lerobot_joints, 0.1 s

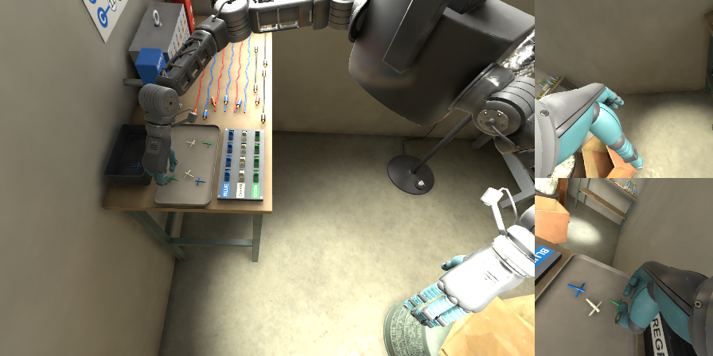R joints 77 42 -84 70 92 -47 -14, 689 -226 23, -1 3 -100, 79 61 1, 6, tips 18 32 106, 18 62 108, 6 44 74, -10 40 66. L joints -11 70 33 133 69 -87 30, 424 394 187, 0 0 -100, -100 0 0, 96, tips 15 12 123, 21 -106 124, 4 -106 125, -13 -107 122. Torso joints 260. Camera 731 234 700, -35 -36 -87, -78 62 5
{"right_j1.pos": 77.0, "right_j2.pos": 42.2, "right_j3.pos": -84.2, "right_j4.pos": 70.1, "right_j5.pos": 92.1, "right_j6.pos": -47.4, "right_j7.pos": -13.6, "right_grip.pos": 6, "right_thumb_x.pos": 17.6, "right_thumb_y.pos": 32.3, "right_thumb_z.pos": 106.2, "right_index_x.pos": 18.3, "right_index_y.pos": 62.2, "right_index_z.pos": 108.0, "right_middle_x.pos": 6.3, "right_middle_y.pos": 43.6, "right_middle_z.pos": 74.0, "right_ring_x.pos": -10.1, "right_ring_y.pos": 40.5, "right_ring_z.pos": 65.7, "left_j1.pos": -11.2, "left_j2.pos": 70.1, "left_j3.pos": 32.9, "left_j4.pos": 132.5, "left_j5.pos": 68.9, "left_j6.pos": -86.8, "left_j7.pos": 29.9, "left_grip.pos": 100, "left_thumb_x.pos": 15.0, "left_thumb_y.pos": 12.0, "left_thumb_z.pos": 123.1, "left_index_x.pos": 21.1, "left_index_y.pos": -105.6, "left_index_z.pos": 124.2, "left_middle_x.pos": 4.0, "left_middle_y.pos": -106.2, "left_middle_z.pos": 125.3, "left_ring_x.pos": -12.6, "left_ring_y.pos": -106.9, "left_ring_z.pos": 121.5, "t1.pos": 260.1}

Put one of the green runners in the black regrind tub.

{"right_j1.pos": 76.8, "right_j2.pos": 42.3, "right_j3.pos": -84.4, "right_j4.pos": 70.5, "right_j5.pos": 91.7, "right_j6.pos": -47.1, "right_j7.pos": -13.2, "right_grip.pos": 6, "right_thumb_x.pos": 17.6, "right_thumb_y.pos": 32.6, "right_thumb_z.pos": 106.5, "right_index_x.pos": 18.3, "right_index_y.pos": 62.2, "right_index_z.pos": 108.0, "right_middle_x.pos": 6.3, "right_middle_y.pos": 43.5, "right_middle_z.pos": 73.3, "right_ring_x.pos": -10.2, "right_ring_y.pos": 40.5, "right_ring_z.pos": 65.8, "left_j1.pos": -11.2, "left_j2.pos": 70.0, "left_j3.pos": 32.9, "left_j4.pos": 132.6, "left_j5.pos": 68.9, "left_j6.pos": -86.8, "left_j7.pos": 29.9, "left_grip.pos": 100, "left_thumb_x.pos": 15.0, "left_thumb_y.pos": 12.0, "left_thumb_z.pos": 123.1, "left_index_x.pos": 21.1, "left_index_y.pos": -105.6, "left_index_z.pos": 124.2, "left_middle_x.pos": 4.0, "left_middle_y.pos": -106.2, "left_middle_z.pos": 125.3, "left_ring_x.pos": -12.6, "left_ring_y.pos": -106.9, "left_ring_z.pos": 121.5, "t1.pos": 260.0}
